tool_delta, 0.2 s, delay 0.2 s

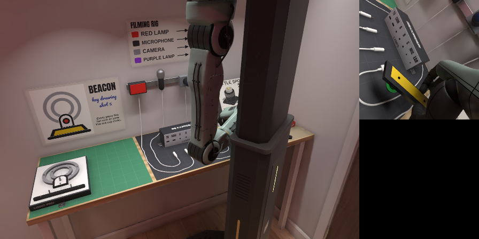R 244 616 1098, 14 95 26, -76 -6 64, 14, tips 23 33 129, 23 79 131, 8 54 76, -13 51 67. Base. Camera 1493, -1 45 89, 100 3 0

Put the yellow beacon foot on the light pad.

R555578473487503468486t500509496i502489495m500500500r500499500
